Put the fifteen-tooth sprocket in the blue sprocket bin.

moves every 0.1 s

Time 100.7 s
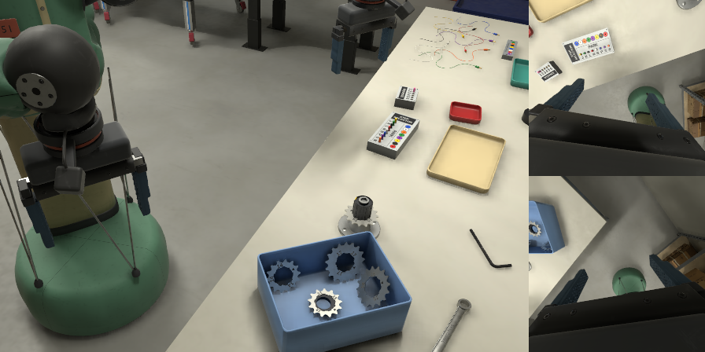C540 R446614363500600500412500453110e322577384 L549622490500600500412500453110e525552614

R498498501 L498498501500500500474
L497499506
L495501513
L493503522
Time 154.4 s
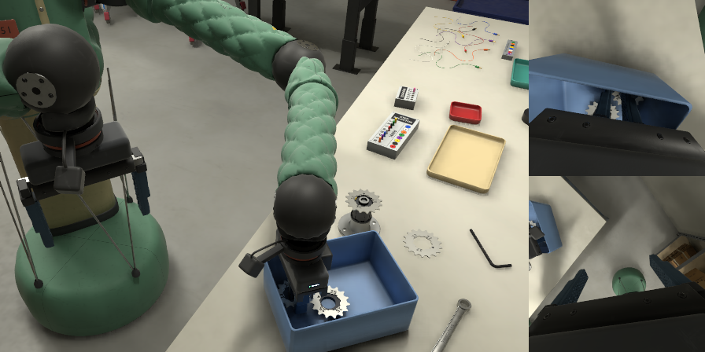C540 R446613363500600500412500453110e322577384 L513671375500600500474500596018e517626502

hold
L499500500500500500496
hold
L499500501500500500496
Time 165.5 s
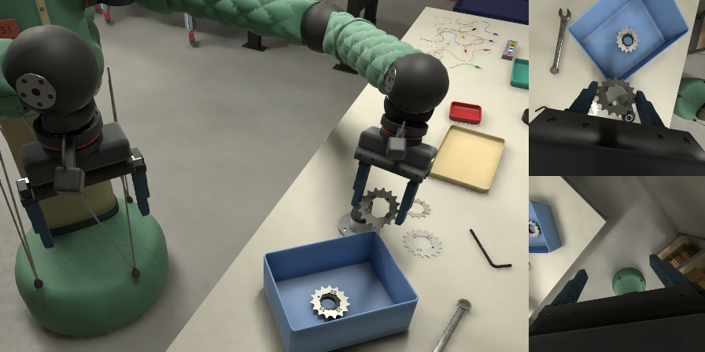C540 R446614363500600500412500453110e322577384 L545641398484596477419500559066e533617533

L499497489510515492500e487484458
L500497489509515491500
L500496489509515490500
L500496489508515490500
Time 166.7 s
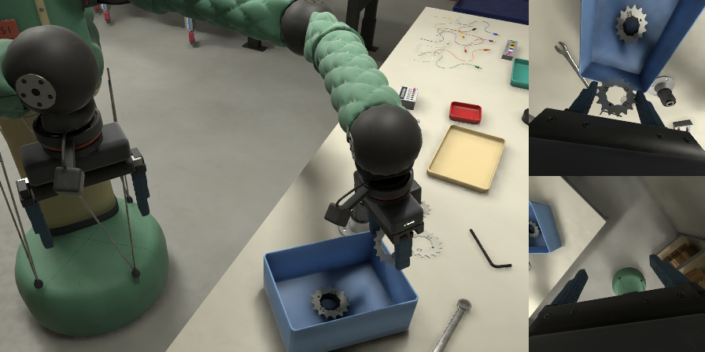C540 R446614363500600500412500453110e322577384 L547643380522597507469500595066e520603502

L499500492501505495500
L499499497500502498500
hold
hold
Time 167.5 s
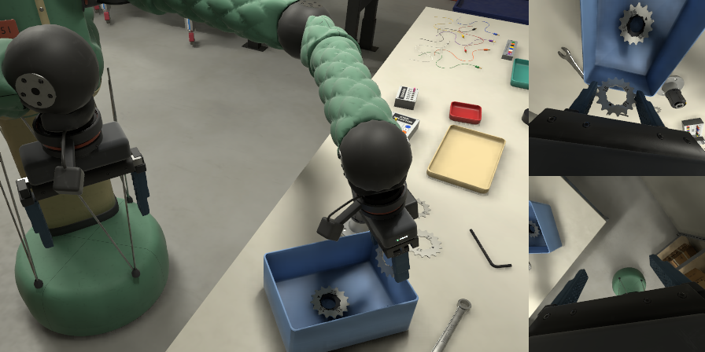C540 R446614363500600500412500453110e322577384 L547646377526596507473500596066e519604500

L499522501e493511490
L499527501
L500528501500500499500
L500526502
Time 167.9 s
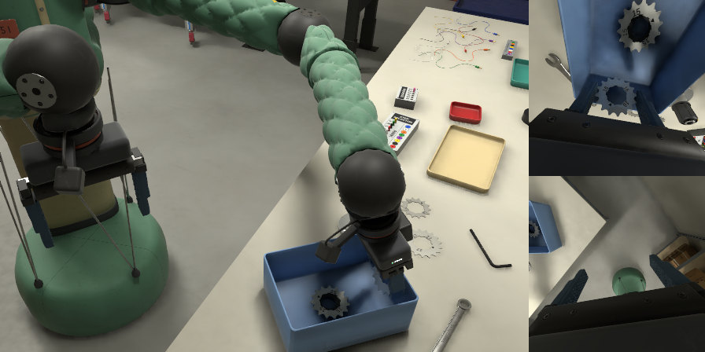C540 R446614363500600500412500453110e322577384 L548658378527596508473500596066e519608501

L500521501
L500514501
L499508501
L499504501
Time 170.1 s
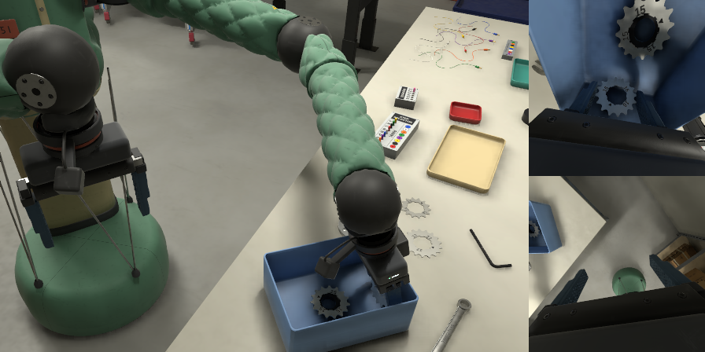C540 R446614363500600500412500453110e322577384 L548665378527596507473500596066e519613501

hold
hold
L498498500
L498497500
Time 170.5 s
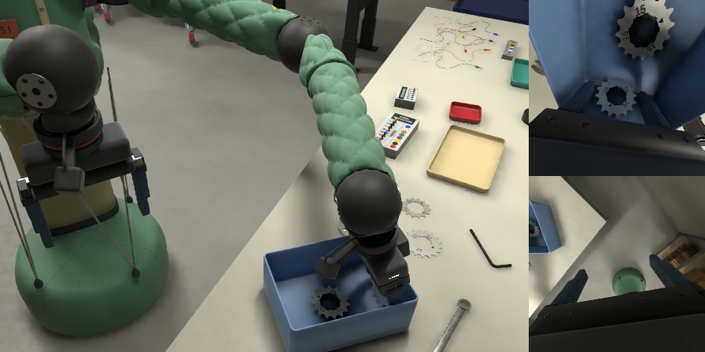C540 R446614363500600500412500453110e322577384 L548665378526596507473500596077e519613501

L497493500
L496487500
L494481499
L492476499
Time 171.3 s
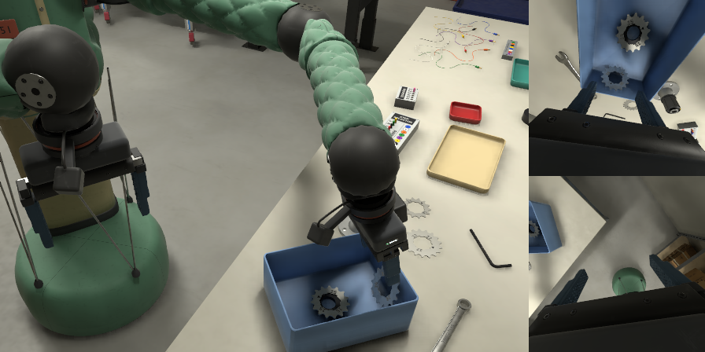C540 R446614363500600500412500453110e322577384 L544646378525596508468500595069e519606500

L510485525498483504500e504498505
L514494529498480504500
L515499529498479504500
L514499528498480504500
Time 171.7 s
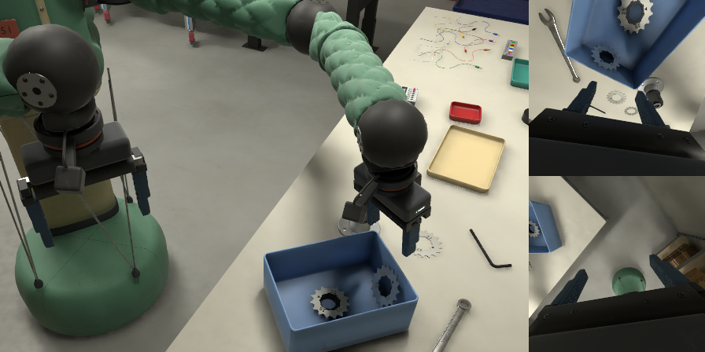C540 R446614363500600500412500453110e322577384 L550644389517598511444500583069e523606508

L514498529497480504500
L515498529497480504500
L515499530497480504500
L515499529497480504500
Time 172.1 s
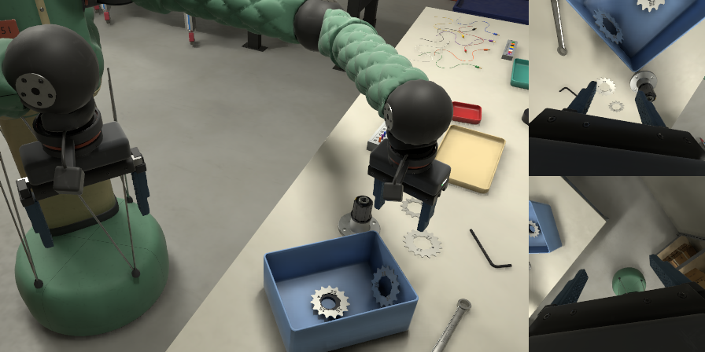C540 R446614363500600500412500453110e322577384 L557644401508599510423500563069e528609518

L515499529496480503500
L515499529496480502500e507506520
L515499529496480502500e507504520
L515497529496480502500
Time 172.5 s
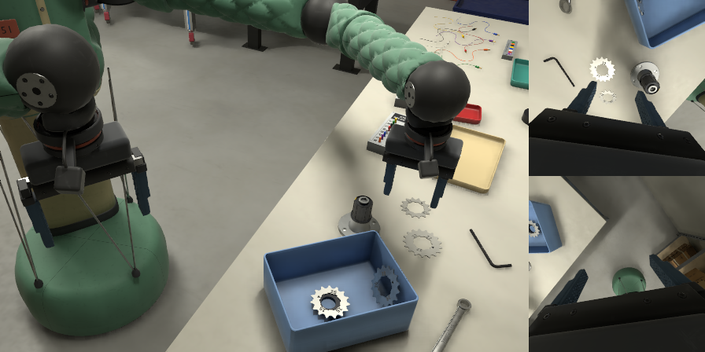C540 R446614363500600500412500453110e322577384 L563645413503600506408500539069e533610531

L516502531495480502500
L516508531495480501500
L517519531497481501500
L517529529498484501508
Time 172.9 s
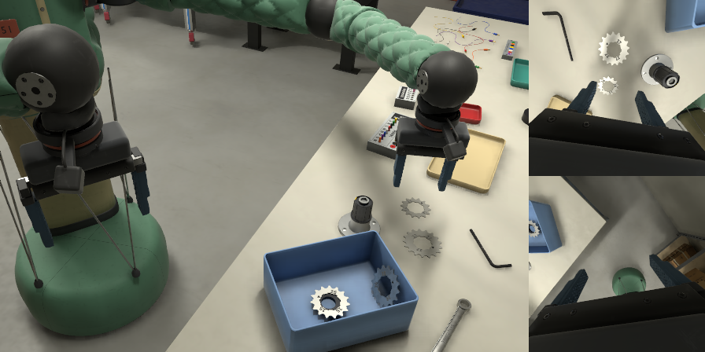C540 R446613364500600500412500453110e322577384 L571650425500600501401500512069e537614545

R498499500 L514534525499488500500
L510529518500491500500
L505520512500494500500
L503513509500496500500
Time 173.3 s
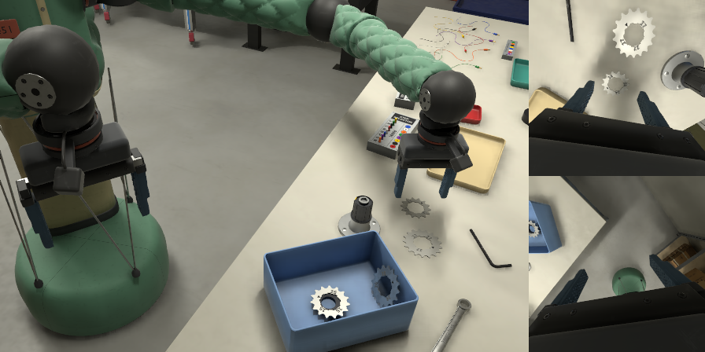C540 R446614363500600500412500453110e321577384 L575662432500600500400500500077e537619553

L501507505
L500501502
hold
hold
L498502500500500500496
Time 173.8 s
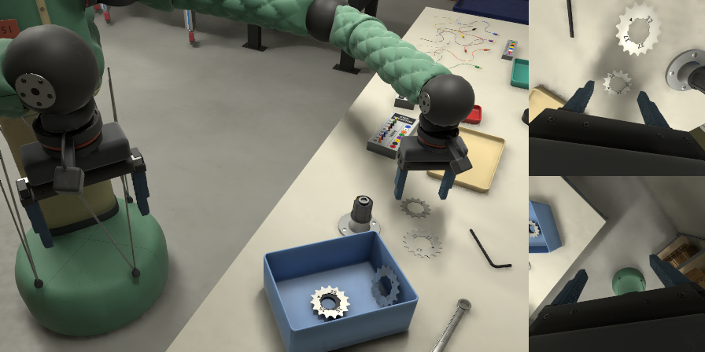C540 R446614363500600500412500453110e321577384 L576664433500600500400500499077e537620554

L498507501
L499512501499501500500e498505492
L499514501499501499496
L499512501
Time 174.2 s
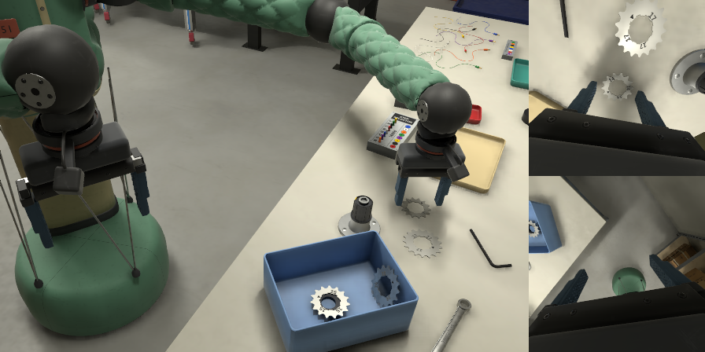C540 R446614363500600500412500453110e321577384 L576669433500600500400500500069e537621555

L498508501500500500500
L499503500
L499502500
hold
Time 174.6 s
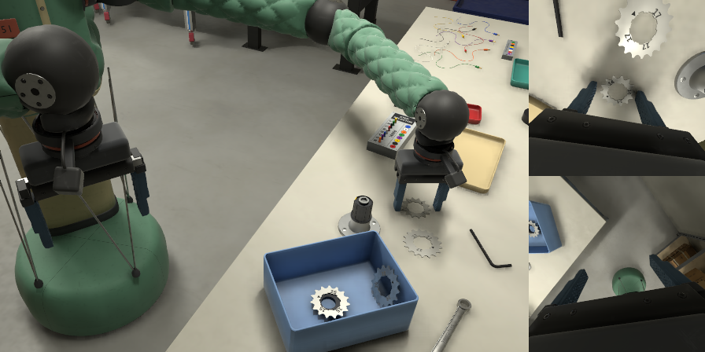C540 R446614363500600500412500453110e321577384 L576672433500600500400500500069e537622555

L498500501500500500496
hold
hold
L499500501500500500496
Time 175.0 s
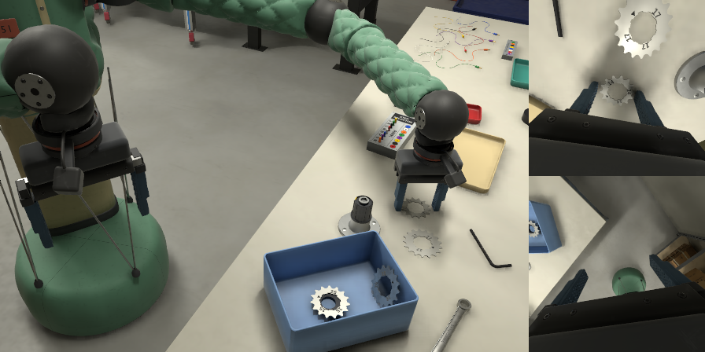C540 R446614363500600500412500453110e321577384 L576672433500600500400500500065e537622555

hold
L499500501500500500496
hold
L499500500500500500496
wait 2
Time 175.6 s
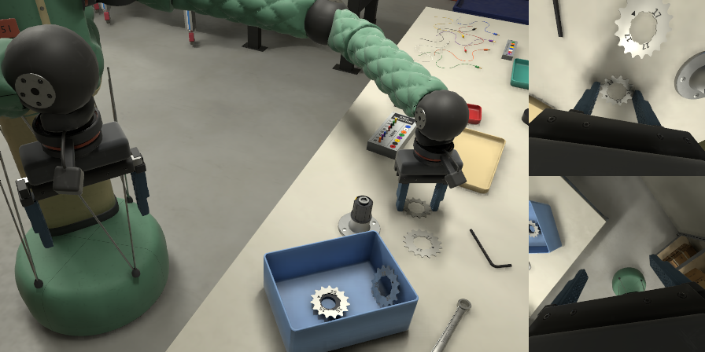C540 R446614363500600500412500453110e322577384 L576672433500600500400500500058e537622555

hold
L498500501
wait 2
L498495501
L499488501
L499480500
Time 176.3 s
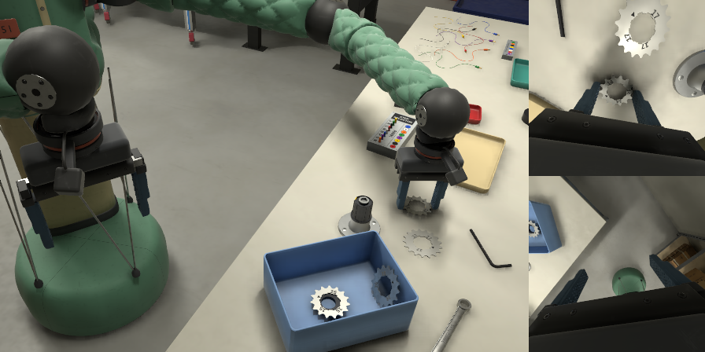C540 R446614363500600500412500453110e321577384 L576669433500600500400500500058e537622555

L498473500
R498498501 L498464500
L496457499
L486457494500497500500e499487485
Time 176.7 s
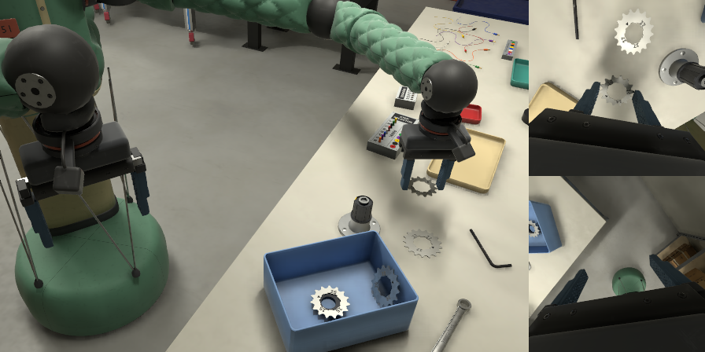C540 R446614363500600500412500453110e321577384 L575655433500600499400500499058e538618554

L474463489501494500500
L462477484501492500500
L454490480500491500500
L452498479500490500500
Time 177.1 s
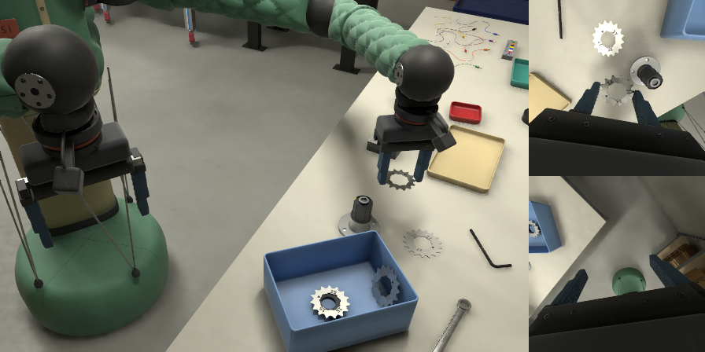C540 R446614363500600500412500453110e321577384 L559648426500600500401500487058e537616550

L455499480500490500500
L462503484500492500500e495506479
L471508488500494500500
L483510494
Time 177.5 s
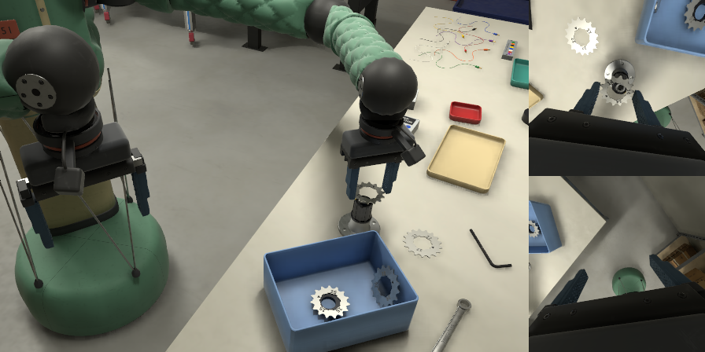C540 R446614363500600500412500453110e322577384 L545650419501600500403501477058e536618545

L493509498
L498506500
L499503500
L498500500500499500500
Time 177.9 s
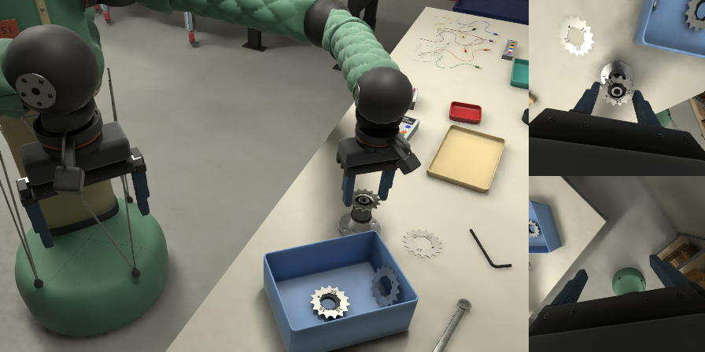C540 R446614363500600500412500453110e322577384 L545653419500600500403500477058e536619544

hold
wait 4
L500498501
hold
hold
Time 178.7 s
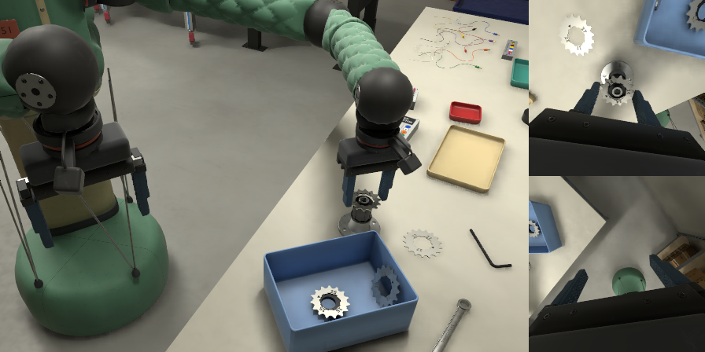C540 R446614363500600500412500453110e322577384 L545653419500600500403500476058e536619544

hold
L498499501
L499500501
L499500501
L499500501499500500513
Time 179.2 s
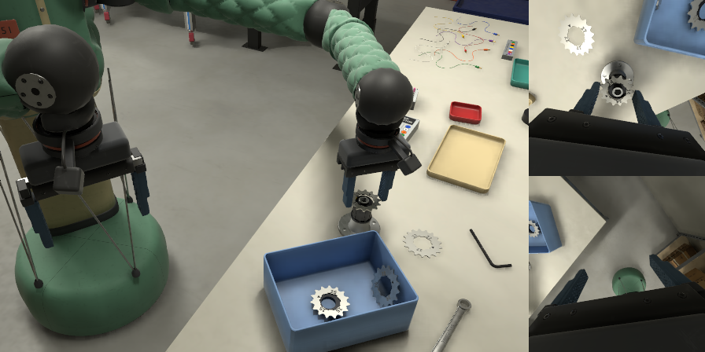C540 R446614363500600500412500453110e322577384 L545654419500600500403500476058e536619544

hold
hold
hold
hold
L498498500497500499500
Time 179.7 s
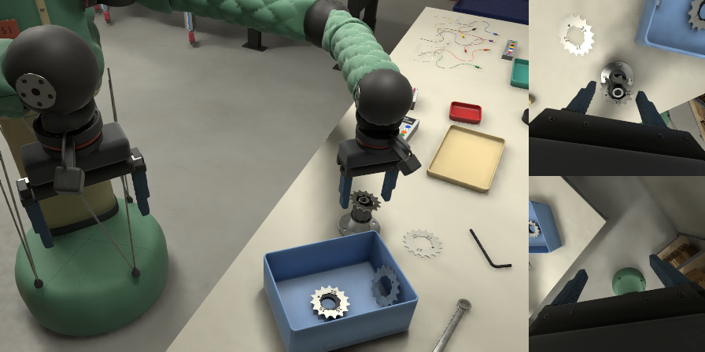C540 R446614363500600500412500453110e322577384 L545654419500600499403500476071e536620545

L498498500493500498500
L499499500489500497500
L500499500486500496500
L499499499484500496500
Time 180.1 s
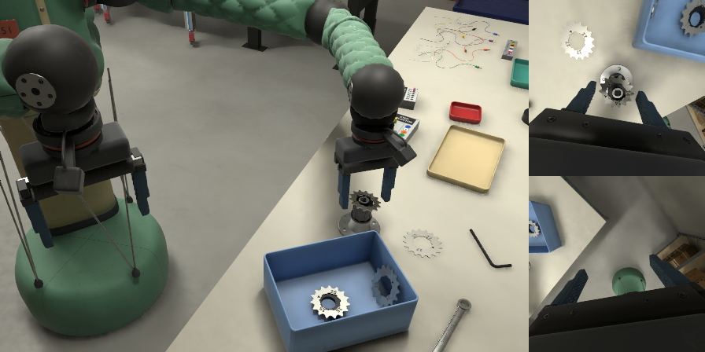C540 R446614364500600500412500453110e322577384 L545655419504599486403500476071e537621552

L499499499482500496500
L499499498481501496500
L499498499481500495500
L499498499481500495500
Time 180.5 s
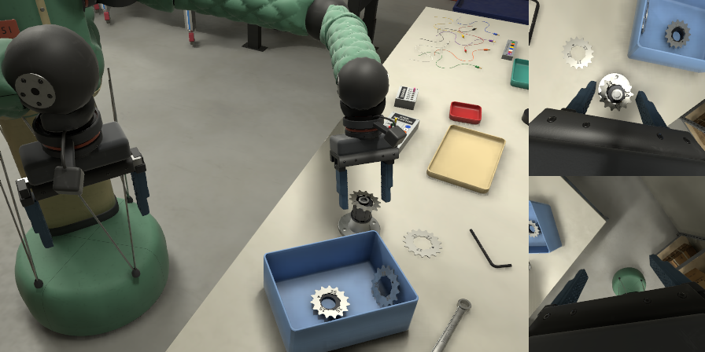C540 R446614363500600500412500453110e322577384 L545655418510592461403500476071e538624565

L498498499481500495500e499507525
L499499499481500495500
L499499499481500495500
L499499499481501496500
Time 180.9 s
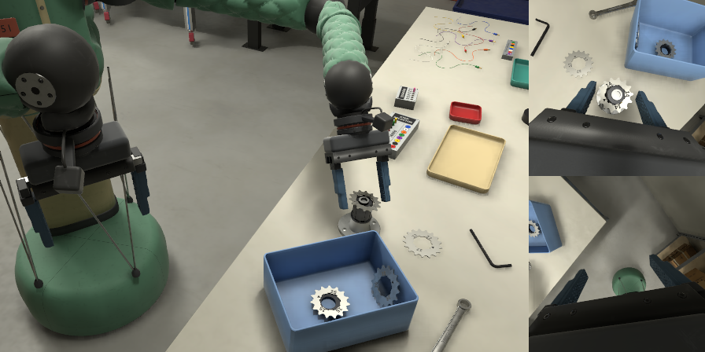C540 R446614364500600500412500453110e322577384 L545655418516578439403501476071e538626577

L499498499482501496500
L499498500484500496500
L498497500486500497500
L498498500490500498500
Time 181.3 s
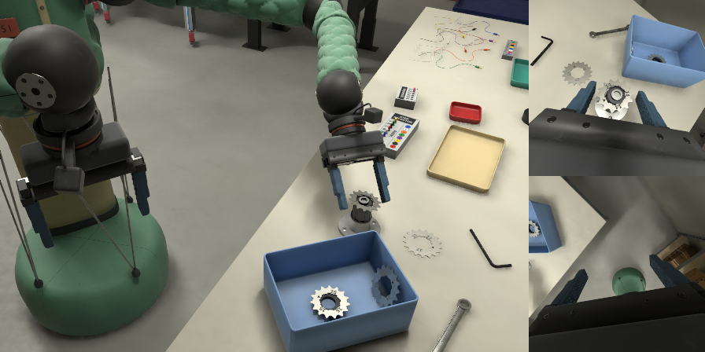C540 R446614363500600500412500453110e322577384 L545655417519561423403500476071e537628586

L499498500493500498500
hold
hold
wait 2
L498498500
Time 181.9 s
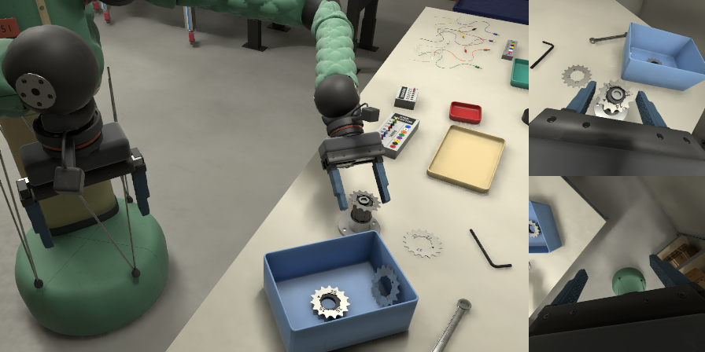C540 R446614363500600500412500453110e322577384 L545655417520556419403500476071e536629588

hold
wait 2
L499498500499500503500
L499498500499501506500
L500498500498501509500
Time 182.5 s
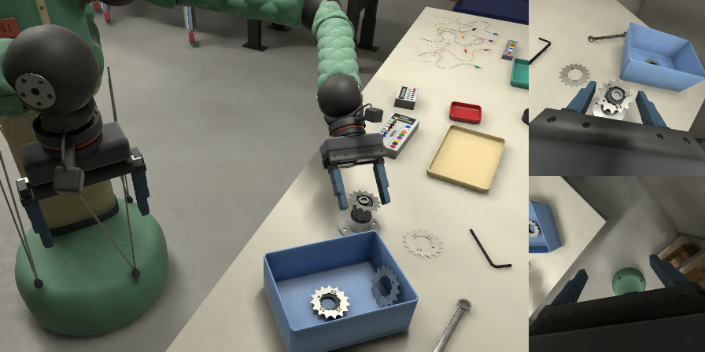C540 R446614363500600500412500453110e322577384 L545655417516556419403494477071e536629588

L500498500498501510500
L500499500498501508500
L499498500498501505500
hold
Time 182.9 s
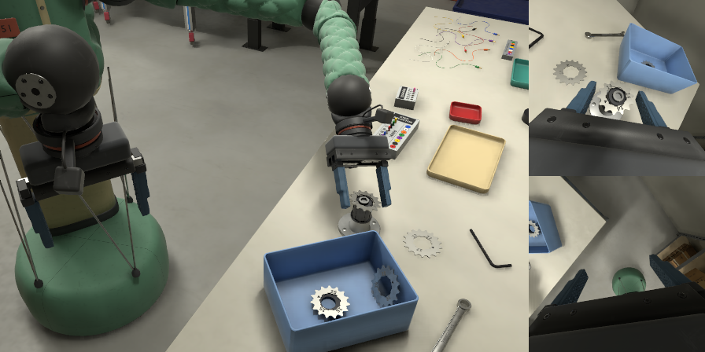C540 R446614363500600500412500453110e322577384 L546655417509555417404484478071e536629589

L498498501500500501500
hold
L499498501500500500492
hold
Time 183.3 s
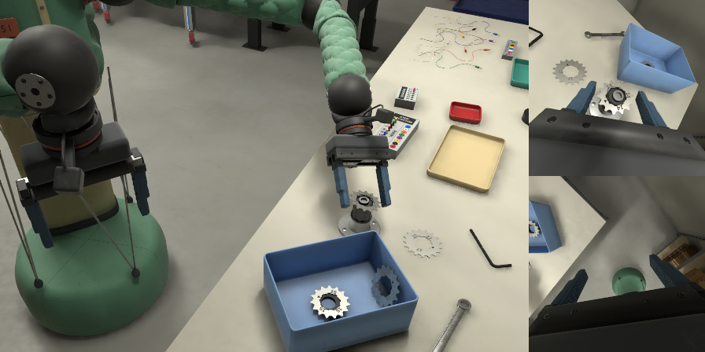C540 R446614363500600500412500453110e322577384 L546655417509555417404483478064e536629589

hold
L498498500500500500492
hold
L498498500500500500492
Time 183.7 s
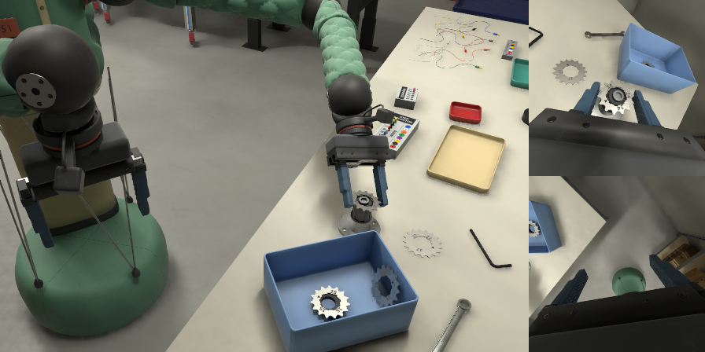C540 R446614363500600500412500453110e322577384 L546655417509555417404483478058e536629589

hold
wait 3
L499493500e501500493
L499486500e502497493
L498476500
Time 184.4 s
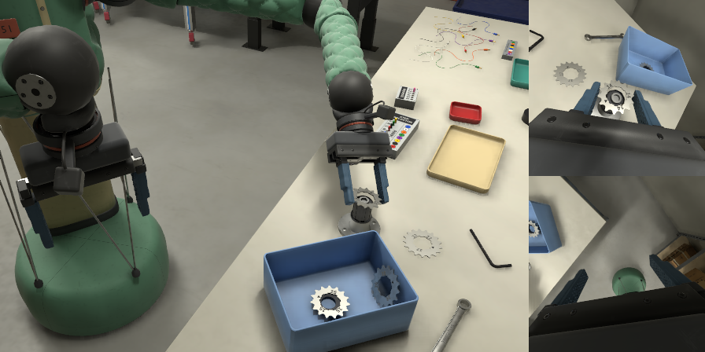C540 R446614363500600500412500453110e322577384 L546652416509555417404483478058e536627589

L497470500502500501500
L493470495507501503500
L488475489512503505500
L484487485516504506500
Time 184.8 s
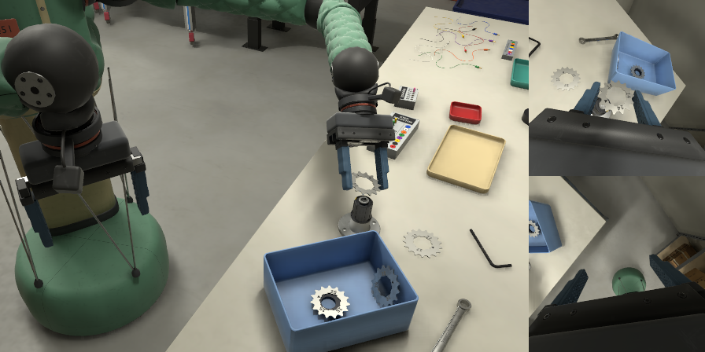C540 R446613363500600500412500453110e322577384 L543642413504564424404481479058e538625583

L483495485518504507500
L482498484519505507500
L482497485519505506500
L482497486519504506500
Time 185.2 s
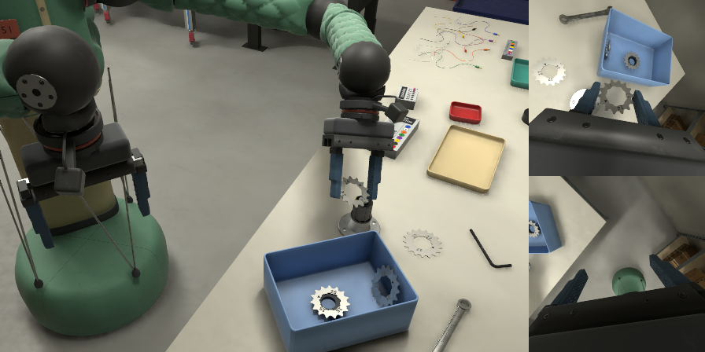C540 R446614363500600500412500453110e322577384 L536642407492582443405477480058e538624564

L483497486518504505500
L482498485519505505500
L482498484520505505500e490489442
L483497485519504504500e488488441
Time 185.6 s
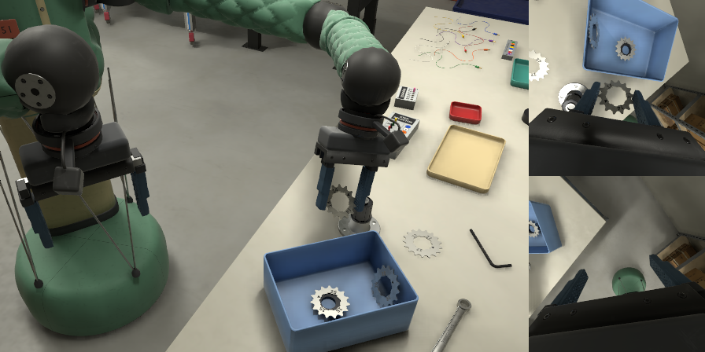C540 R446614363500600500412500453110e322577384 L529642400482593468405475479058e535621544

L483497485519504504500
L482498485519505504500
L482499484519505503500
L480500482519505502500
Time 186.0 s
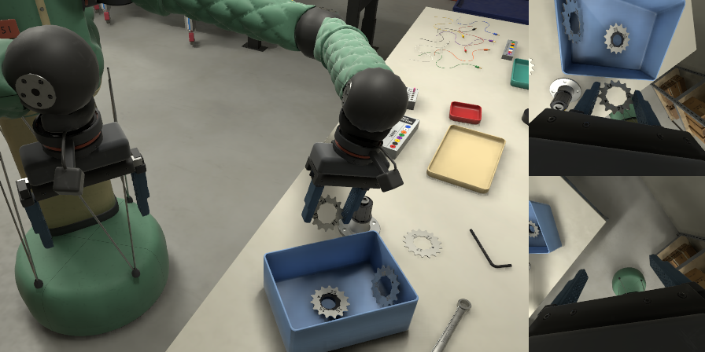C540 R446614363500600500412500453110e322577384 L523642394476597496405476479058e530616523

L478502480519505502500e472484437
L478504480517505502500e472478444
L481503483514504501500e473478450
L485502487510503500500e476484460
